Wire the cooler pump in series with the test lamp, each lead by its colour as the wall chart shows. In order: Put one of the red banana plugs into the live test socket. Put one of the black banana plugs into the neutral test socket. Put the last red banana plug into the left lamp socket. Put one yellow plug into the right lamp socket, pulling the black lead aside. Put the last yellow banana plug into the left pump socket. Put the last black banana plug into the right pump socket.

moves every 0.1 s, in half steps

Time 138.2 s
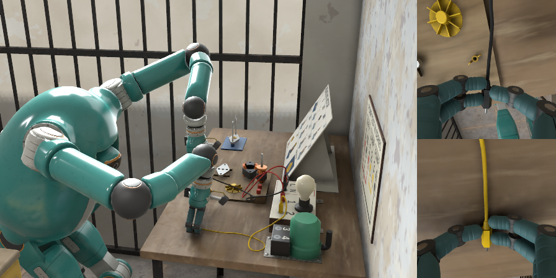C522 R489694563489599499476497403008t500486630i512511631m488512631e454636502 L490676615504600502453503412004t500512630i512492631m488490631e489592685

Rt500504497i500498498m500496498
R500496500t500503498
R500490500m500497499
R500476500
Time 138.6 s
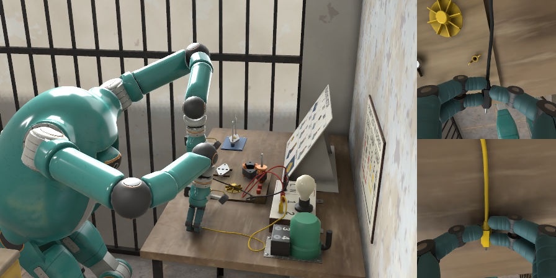C522 R489693563489599499476497403006t500487629i512510630m488511630e454636501 L490676615504600502453503412004t500512630i512492631m488490631e489592685

R500466500t500503499i500497499m500497499
R500464500
R500470500t500504498m500496498
R502482501t500505497i500496498
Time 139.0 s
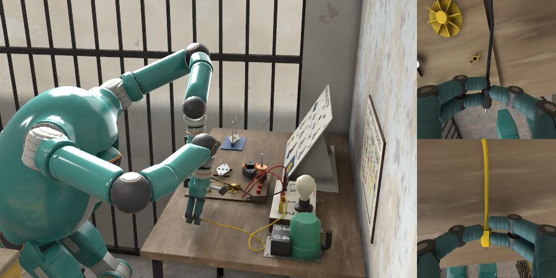C522 R489686563489599499476497403006t500487629i512510630m488511630e454632501 L490676615504600502453503412004t500512630i512492631m488490631e489592685

Rt500506497m500495498
R500500500i500495498
Rm500494497
Rt500507496i500494497
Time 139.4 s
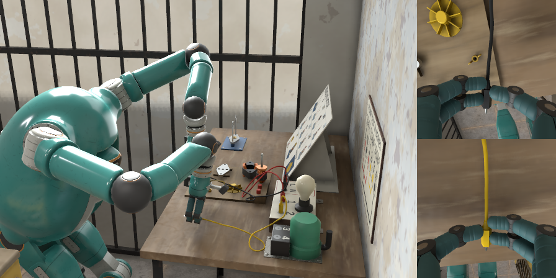C522 R489685563489599499476497403005t500488629i512509630m488511631e454632501 L490676615504600502453503412004t500512630i512492631m488490631e489592685

Rt500508496m500493497
hold
hold
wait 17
R500490500t500510494i500492496m500491495
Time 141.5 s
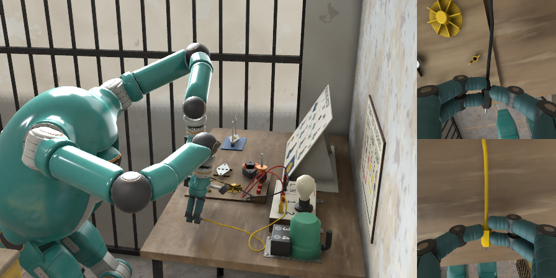C522 R489685563489599499476497403005t500488630i512509630m488511631e454632501 L490676615504600502453503412004t500512630i512492631m488490631e489592685

R500478500499498497500t500514491i500489494m500488493
R500462500496486487500t500515490i500488493m500487492
R500452500490470475500
R501446498488458467500m500486492
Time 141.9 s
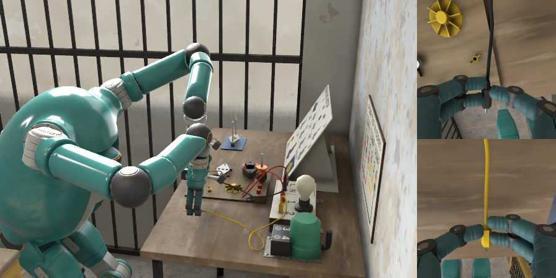C522 R489680563496600496483496401004t500488630i512508630m488511631e454627501 L490676615504600502453503412004t500512630i512492631m488490631e489592685

R503448495488452462500
R504450493489450461500
R506454492490450461500
R508456488494450463500
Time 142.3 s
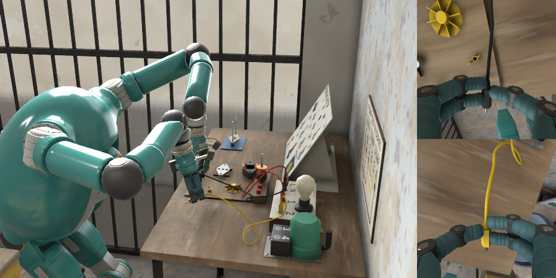C522 R490668562527596491516486402004t500488630i512508630m488511631e450620496 L490676615504600502453503412004t500512630i512492631m488490631e489592685

R508456484496448464500
R510458480496448464500e434478444
R515460476498450465500
R519462472501450467500
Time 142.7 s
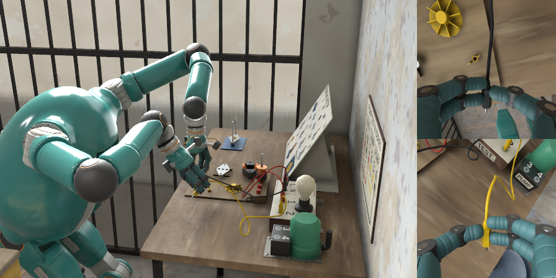C522 R494658558556583505549472418004t500488630i512508630m488511631e436616485 L490676615504600502453503412004t500512630i512492631m488490631e489592685

R524466467505450469500
R532472460507450468500
R538480456511454470500
R546488458515458470500
